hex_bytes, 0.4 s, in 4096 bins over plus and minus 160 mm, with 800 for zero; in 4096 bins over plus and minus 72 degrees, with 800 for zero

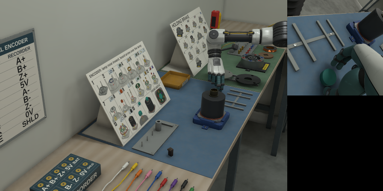R 356 765 1564, 0 100 0, 3 0 -100, 46, tips 15 16 124, 23 77 125, 6 77 125, -10 40 66, -22 39 60. Base. Camera 797, 0 46 89, 100 0 0

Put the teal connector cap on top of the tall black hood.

8028058B580080080084C800800800800800800800800800800800800800800800800800800
